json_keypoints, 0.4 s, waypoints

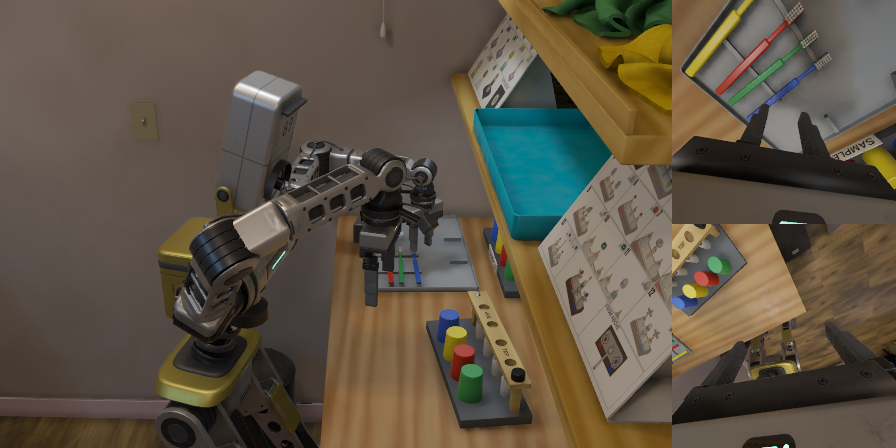R 368 -167 1230, 0 0 -100, 0 -100 0, 110. L 313 533 930, 1 0 -100, 59 81 0, 42. Base. Camera 633 -1291 1932, -26 85 -46, 96 29 -1
{"right": {"points": [367.6, -166.8, 1350.2, 367.5, -101.7, 1230.2, 367.6, -231.7, 1230.2]}, "left": {"points": [312.0, 533.7, 1050.4, 330.8, 558.5, 930.4, 294.6, 508.5, 930.3]}, "base": [0.0, 0.0, 0.000]}

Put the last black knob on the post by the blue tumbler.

{"left": {"points": [192.8, 626.8, 1013.5, 204.7, 655.6, 893.6, 182.3, 598.1, 893.5]}}
